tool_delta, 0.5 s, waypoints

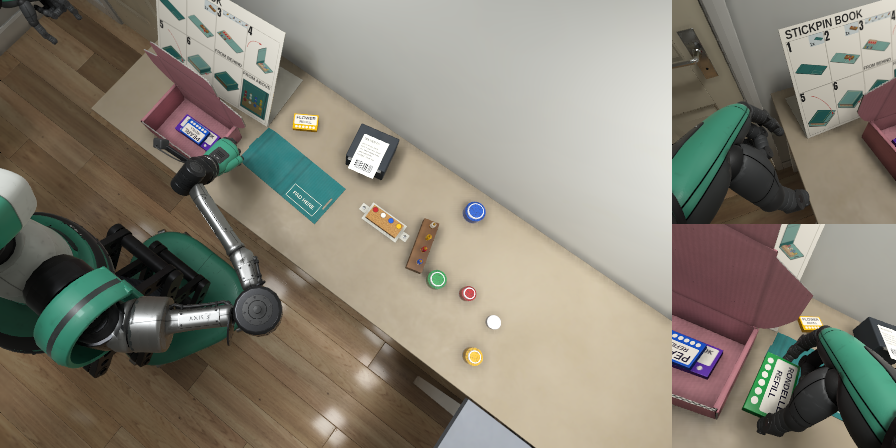R -300 1034 420, -18 97 16, 64 -1 77, 50, tips 15 -1 125, 15 83 125, 6 45 62, -10 42 56, -22 42 51. L -708 934 744, 39 88 -28, -59 1 -80, 50, tips 15 -2 124, 15 -91 125, 6 -43 74, -10 -40 66, -22 -39 59. Base. Camera 1162, 0 97 23, 100 0 0

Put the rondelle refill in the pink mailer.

R499501500500500500485t500512502i501489499m500500500r500500500l501500500 L501500500500500500499t500499500i500500500m500500500r500500500l500500499 B462577502
